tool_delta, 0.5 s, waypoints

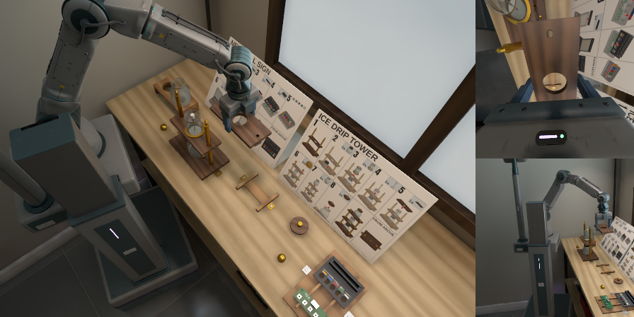R 1 823 662, 2 100 0, 77 -1 63, 83. Base. Camera 1095, -1 84 54, 100 1 0

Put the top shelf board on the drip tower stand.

R600455461500500500495 B500500500
